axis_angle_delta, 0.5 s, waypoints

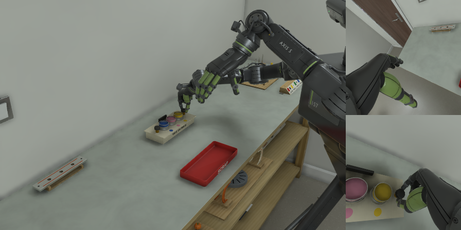R 396 -610 73, 0 -1 -100, 24 -97 1, 13, tips 15 28 124, 15 68 125, 7 43 66, -10 41 58, -22 40 53. L 534 44 450, 0 0 -100, -100 0 0, 96, tips 15 12 123, 21 -106 124, 4 -106 125, -13 -107 122, -28 -104 102. Base. Camera 964 929 885, -28 -84 -46, -95 31 0

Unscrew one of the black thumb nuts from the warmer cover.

right position: 0.1 -0.1 0.0; rotation: 0.00 0.01 -1.00 7.6; gripper: 0.0; thumb: 0.1 1.1 -0.2; index: 0.2 -1.3 -0.3; middle: 0.0 0.0 0.3; ring: 0.0 -0.1 0.3; little: 0.1 -0.1 0.2
left position: 0.0 0.0 0.0
base: 0.0 0.0 0.0
